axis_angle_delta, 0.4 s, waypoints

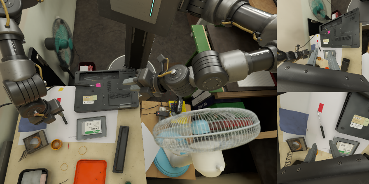R 642 -176 836, 0 0 -100, -79 61 0, 40. L 453 100 1013, 0 -71 -71, 0 71 -71, 32. Base. Camera 681 157 1529, -38 -3 -92, -32 94 10

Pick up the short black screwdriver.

right position: -0.2 0.1 -7.3; gripper: 2.4
left position: 0.0 0.0 0.0; rotation: -0.10 -0.99 0.01 0.1
base: 0.0 0.0 0.0
